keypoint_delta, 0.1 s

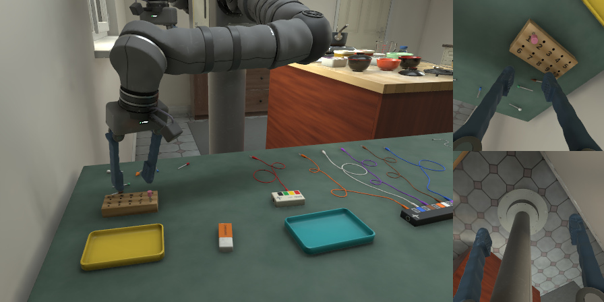R -194 125 960, 0 100 0, -96 0 27, 124. L -185 289 548, -21 97 16, -77 -6 -64, 45. Camera 336, 0 39 92, 100 -1 0

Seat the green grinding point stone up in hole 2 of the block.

R500500500500500500500500500 L445507552530509486549505456
